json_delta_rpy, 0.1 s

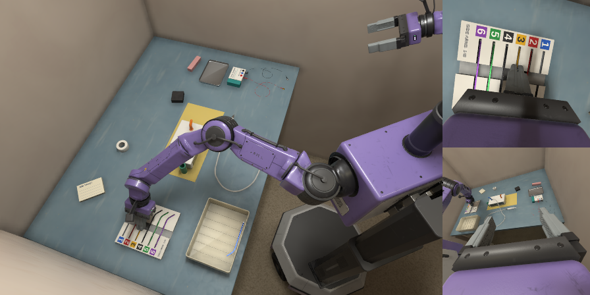R 418 -121 1236, 48 76 -43, 82 -57 -11, 94. L 249 775 823, -37 31 -88, 64 77 0, 2. Base. Camera -131 550 1894, 47 -13 -87, -35 -94 -5

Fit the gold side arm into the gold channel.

{"left": {"grip": 0.13}}
